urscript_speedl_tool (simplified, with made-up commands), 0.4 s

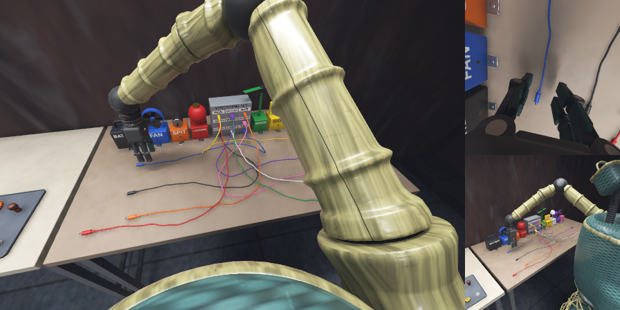R -348 518 540, -3 100 -1, 11 -1 -99, 46. Base. Head -13 44. Camera 589, 0 70 71, 100 0 0

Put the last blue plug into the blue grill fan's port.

speedl(in_tool([-0.037, -0.009, 0.008, 0.01, 0.00, -0.05]), a=5)
rq_move(150)
set_base([0.000, 0.000, 0.000])
set_head([0.00, 0.00])
